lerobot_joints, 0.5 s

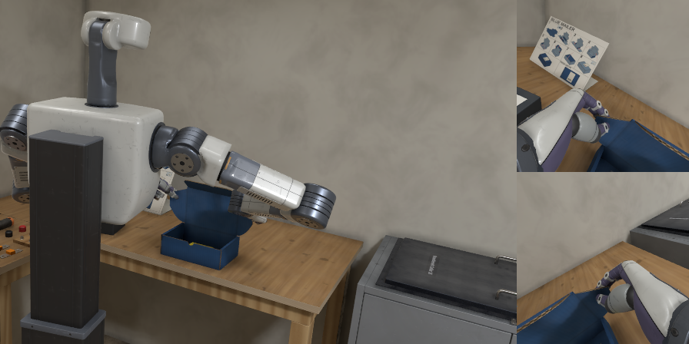R joints 21 72 -54 125 -10 -56 158, 530 -309 1024, 68 46 -56, 56 -83 0, 0, tips 13 41 124, 24 52 124, 10 56 127, -10 41 57, -21 41 52. L joints 41 25 -68 107 -8 -65 133, 584 -26 1025, 46 -69 -56, -83 -55 -1, 0, tips 14 -40 123, 23 -51 125, 6 -56 126, -9 -41 57, -21 -40 52. Torso joints 820. Base. Camera -1173 -608 1630, 95 16 -26, 19 -98 10
{"right_j1.pos": 20.6, "right_j2.pos": 72.2, "right_j3.pos": -53.6, "right_j4.pos": 124.9, "right_j5.pos": -10.4, "right_j6.pos": -55.7, "right_j7.pos": 157.6, "right_grip.pos": 0, "right_thumb_x.pos": 13.5, "right_thumb_y.pos": 40.9, "right_thumb_z.pos": 123.8, "right_index_x.pos": 23.5, "right_index_y.pos": 51.7, "right_index_z.pos": 124.4, "right_middle_x.pos": 9.6, "right_middle_y.pos": 55.6, "right_middle_z.pos": 126.5, "right_ring_x.pos": -9.7, "right_ring_y.pos": 40.9, "right_ring_z.pos": 57.3, "right_little_x.pos": -21.5, "right_little_y.pos": 40.6, "right_little_z.pos": 52.4, "left_j1.pos": 40.9, "left_j2.pos": 24.9, "left_j3.pos": -68.4, "left_j4.pos": 107.5, "left_j5.pos": -8.0, "left_j6.pos": -65.2, "left_j7.pos": 132.6, "left_grip.pos": 0, "left_thumb_x.pos": 13.5, "left_thumb_y.pos": -40.1, "left_thumb_z.pos": 123.3, "left_index_x.pos": 22.8, "left_index_y.pos": -51.0, "left_index_z.pos": 124.7, "left_middle_x.pos": 5.9, "left_middle_y.pos": -56.1, "left_middle_z.pos": 125.5, "left_ring_x.pos": -9.4, "left_ring_y.pos": -41.1, "left_ring_z.pos": 57.1, "left_little_x.pos": -21.3, "left_little_y.pos": -40.4, "left_little_z.pos": 52.3, "t1.pos": 820.1, "forward.pos": 0.0, "left.pos": 0.0, "turn_left.pos": 0.0}

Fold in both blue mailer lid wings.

{"right_j1.pos": 15.3, "right_j2.pos": 53.4, "right_j3.pos": -49.0, "right_j4.pos": 127.2, "right_j5.pos": -21.3, "right_j6.pos": -88.2, "right_j7.pos": 158.9, "right_grip.pos": 0, "right_thumb_x.pos": 19.3, "right_thumb_y.pos": 64.0, "right_thumb_z.pos": 114.3, "right_index_x.pos": 21.2, "right_index_y.pos": 42.6, "right_index_z.pos": 120.4, "right_middle_x.pos": 4.6, "right_middle_y.pos": 39.4, "right_middle_z.pos": 117.5, "right_ring_x.pos": -10.6, "right_ring_y.pos": 42.6, "right_ring_z.pos": 55.6, "right_little_x.pos": -21.5, "right_little_y.pos": 41.5, "right_little_z.pos": 50.5, "left_j1.pos": 33.8, "left_j2.pos": 11.4, "left_j3.pos": -68.3, "left_j4.pos": 103.9, "left_j5.pos": -28.8, "left_j6.pos": -88.5, "left_j7.pos": 144.7, "left_grip.pos": 0, "left_thumb_x.pos": 18.1, "left_thumb_y.pos": -60.6, "left_thumb_z.pos": 114.0, "left_index_x.pos": 20.8, "left_index_y.pos": -42.4, "left_index_z.pos": 121.0, "left_middle_x.pos": 5.0, "left_middle_y.pos": -41.3, "left_middle_z.pos": 118.6, "left_ring_x.pos": -10.0, "left_ring_y.pos": -42.6, "left_ring_z.pos": 55.7, "left_little_x.pos": -21.4, "left_little_y.pos": -41.7, "left_little_z.pos": 51.2, "t1.pos": 820.1, "forward.pos": -0.1, "left.pos": 0.0, "turn_left.pos": 0.0}
